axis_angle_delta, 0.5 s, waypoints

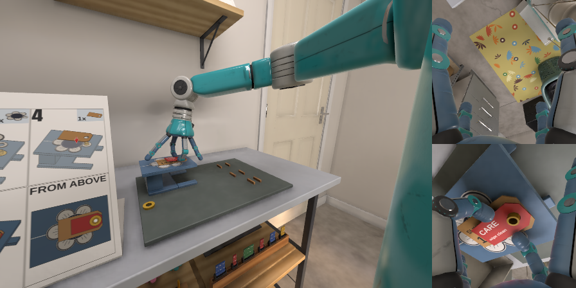R 552 -306 903, 4 18 -98, -98 19 0, 31, tips 0 -22 111, 86 0 117, 0 22 111, -87 0 116. L 335 278 1127, 0 -1 -100, 0 -100 1, 126, tips 0 73 123, 73 0 123, 0 -73 123, -73 0 123. Base. Head -46 13. Camera 142 -67 1058, 68 -70 -22, -71 -70 0

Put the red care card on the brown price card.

right position: 0.0 0.0 0.0; rotation: 0.00 0.03 -1.00 2.8; gripper: 1.6; thumb: 0.0 0.1 0.0; index: 0.3 0.0 -0.3; middle: 0.0 -0.3 -0.1; ring: 0.0 0.0 0.0
left position: 0.0 0.0 0.0
base: 0.0 0.0 0.0
